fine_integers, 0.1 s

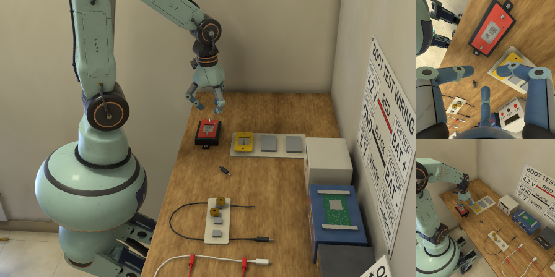R 254 104 135, 3 1 -100, 100 3 3, 44, tips 0 -31 134, 25 15 134, -26 15 134. Camera 324 -1143 811, -6 85 -53, 100 4 -4
25414,10371,13452,21766,22436,492,4381,0,-3051,13444,2515,1475,13365,-2601,1506,13410

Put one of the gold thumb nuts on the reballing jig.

26087,4001,14335,21175,22522,689,3973,0,-2752,13266,2358,1398,13258,-2331,1369,13314
